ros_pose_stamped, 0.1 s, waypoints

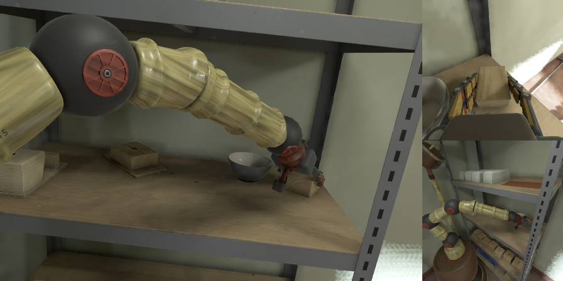R 778 44 39, 81 17 -57, 21 -98 0, 70. Camera 21 -347 345, 67 69 -27, 73 -67 10
pose: {position: {x: 0.7779, y: 0.0443, z: 0.0390}, orientation: {x: -0.880, y: -0.093, z: -0.463, w: 0.049}}
gripper: {position: 0.0696}

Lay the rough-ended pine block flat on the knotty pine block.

pose: {position: {x: 0.7772, y: 0.0441, z: 0.0384}, orientation: {x: -0.880, y: -0.093, z: -0.463, w: 0.050}}
gripper: {position: 0.0597}
